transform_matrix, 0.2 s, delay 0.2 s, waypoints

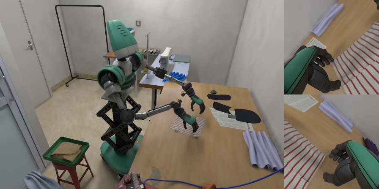R 627 -174 875, 10 0 -100, 100 -1 10, 42, tips 15 18 125, 21 75 125, 4 75 125, -12 76 121, -28 77 110. L 654 60 874, 8 -4 -100, -94 34 -9, 52, tips 15 -13 124, 21 -80 125, 4 -80 125, -13 -81 122, -27 -83 109. Base. Camera 638 -1195 1731, -30 81 -51, 94 34 -1
right matrix: 0.005 0.995 0.097 0.627 1.000 -0.005 0.002 -0.174 0.002 0.097 -0.995 0.875; gripper: 0.042; thumb: 0.015 0.018 0.125; index: 0.021 0.075 0.125; middle: 0.004 0.075 0.125; ring: -0.012 0.076 0.121; little: -0.028 0.077 0.110
left matrix: -0.343 -0.936 0.081 0.654 -0.939 0.341 -0.039 0.060 0.009 -0.089 -0.996 0.874; gripper: 0.052; thumb: 0.015 -0.013 0.124; index: 0.021 -0.080 0.125; middle: 0.004 -0.080 0.125; ring: -0.013 -0.081 0.122; little: -0.027 -0.083 0.109
base: 0.000 0.000 0.000

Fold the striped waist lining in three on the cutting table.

right matrix: 0.005 0.996 0.094 0.628 1.000 -0.005 0.002 -0.174 0.002 0.094 -0.996 0.875; thumb: 0.015 0.019 0.125; index: 0.021 0.075 0.126; ring: -0.012 0.075 0.121
left matrix: -0.343 -0.936 0.078 0.656 -0.939 0.341 -0.038 0.060 0.009 -0.087 -0.996 0.873; index: 0.021 -0.079 0.125
base: 0.030 0.000 -0.006
